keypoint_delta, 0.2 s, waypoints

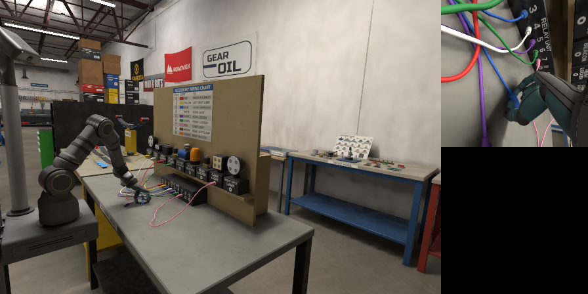R -393 502 1178, 16 91 -37, 92 0 40, 6, tips 15 25 90, 15 51 92, 6 37 56. Base. Camera 1383, 1 15 99, 100 -4 0

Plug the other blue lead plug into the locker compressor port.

R500500500496500498504500502t499496500i499505500m500500501 B500500500
